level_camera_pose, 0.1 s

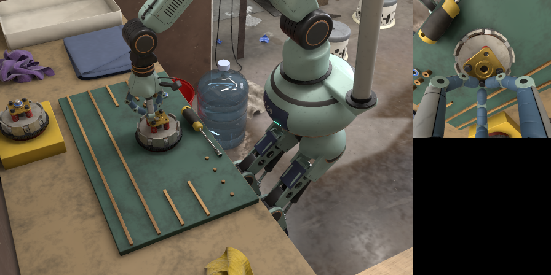R -166 836 1025, 0 100 0, -67 0 -74, 14, tips 0 -15 133, 13 8 132, -13 7 132. Base. Camera 940, 0 67 74, 100 0 0
R459709506500600500433500426014t500500500i500500500m500500500 B500500500

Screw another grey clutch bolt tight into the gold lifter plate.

R459709506500600500475500403014m501499500
